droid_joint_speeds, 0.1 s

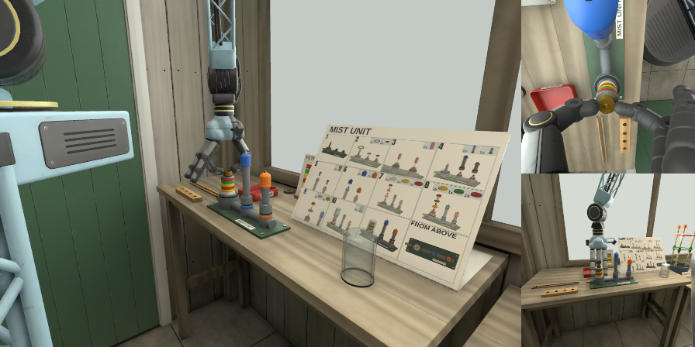R joints 39 38 30 125 -42 28 -112, 565 -117 120, 0 0 -100, -72 69 0, 23, tips 0 -26 157, 30 112 167, 0 20 159, -30 112 167. Torso joints 543. Camera -216 -461 312, 93 28 -23, 28 -96 -1

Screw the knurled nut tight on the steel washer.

[-0.35, -0.11, -0.45, 0.01, 0.60, -0.20, 1.49, 0.95, 0.000, 0.000, 0.000, 0.000, -0.018, 0.014, 0.000, 0.000, 0.000, 0.000, 0.020, -0.014, 0.000]
